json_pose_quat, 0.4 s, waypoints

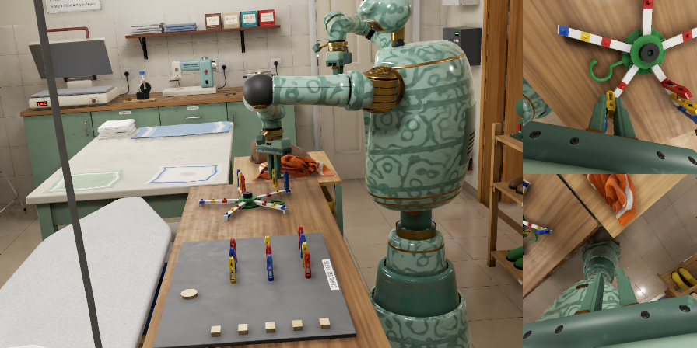R 299 -160 328, 0 0 -100, 0 -100 0, 21. L 421 141 85, 0 2 -100, 97 -25 -1, 12. Base. Camera -371 1798 598, 44 -86 -27, -90 -43 -7
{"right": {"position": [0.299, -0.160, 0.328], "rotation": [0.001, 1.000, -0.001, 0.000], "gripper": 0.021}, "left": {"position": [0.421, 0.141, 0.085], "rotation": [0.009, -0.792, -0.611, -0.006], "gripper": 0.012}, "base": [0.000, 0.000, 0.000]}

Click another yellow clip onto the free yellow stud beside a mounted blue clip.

{"right": {"position": [0.299, -0.159, 0.329], "rotation": [0.001, 1.000, -0.001, 0.003]}, "left": {"position": [0.425, 0.115, 0.078], "rotation": [0.002, -0.804, -0.594, -0.006], "gripper": 0.000}}
